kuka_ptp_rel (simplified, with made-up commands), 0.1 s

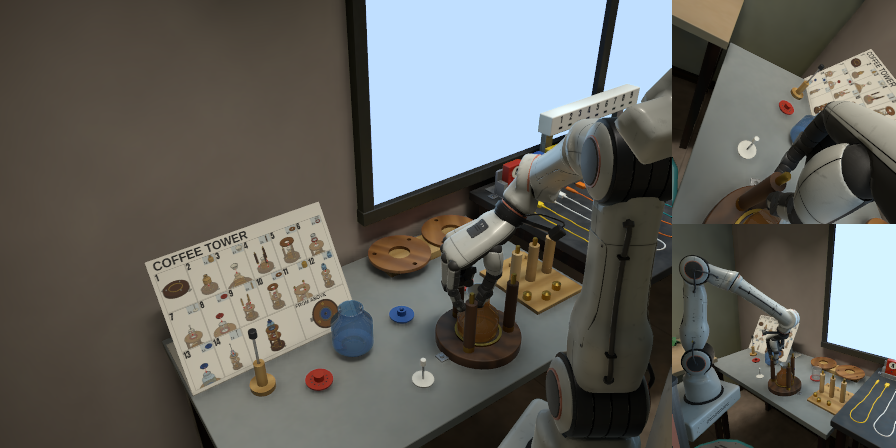R joints 52 0 125 16 82 -144, 374 -192 155, 0 2 -100, 64 77 1, 7, tips 19 45 177, 23 83 178, 10 63 99, -14 59 88, -31 58 79. Torso joints 396. Base. Camera -84 663 935, 59 -62 -52, -75 -66 -7

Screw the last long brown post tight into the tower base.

GRIP(6.4)
SET_thumb({thumb_x -2.2, thumb_y -10.1, thumb_z 2.0})
SET_index({index_x -1.5, index_y 9.5, index_z 2.4})
